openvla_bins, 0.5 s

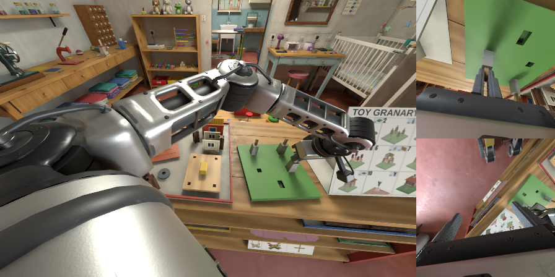R 362 74 59, 0 73 68, -73 -47 50, 110. L 319 71 499, -2 39 92, -100 3 -3, 8. Base. Head 43 43. Camera 479, 0 -73 -68

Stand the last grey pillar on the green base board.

128 128 128 128 128 128 255 127 119 120 128 128 128 53 128 128 128 128 128
